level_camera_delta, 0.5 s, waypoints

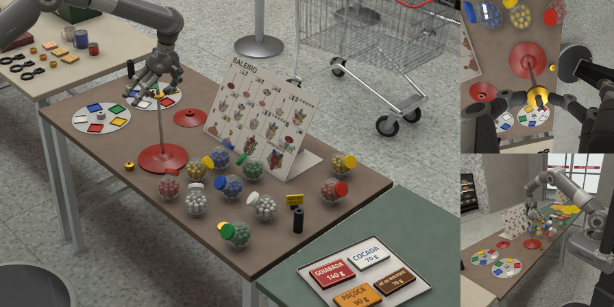R -260 1212 2070, -19 98 -3, -78 -17 -60, 35, tips 0 -30 158, 30 115 164, 0 29 161, -30 115 164. Base. Camera 1493, -1 58 82, 100 1 0

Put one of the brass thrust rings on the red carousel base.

R501508500529503521486t500507497i500500500m500487494r500499500 B500500500
